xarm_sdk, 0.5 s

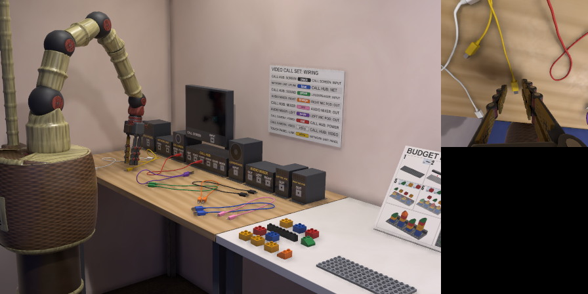R 497 157 849, -19 -2 -98, 12 -99 0, 36. Base. Camera -859 -1937 1451, 66 72 -21, 74 -68 0
arm.set_servo_cartesian([497.1, 156.7, 849.3, 179.9, 10.8, 6.8])
arm.set_gripper_position(230)
base.move(0.0, 0.0, 0.0)

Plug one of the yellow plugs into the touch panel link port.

arm.set_servo_cartesian([498.1, 157.3, 822.2, 180.3, 10.5, 6.9])
arm.set_gripper_position(5)
base.move(0.1, 0.1, 0.0)
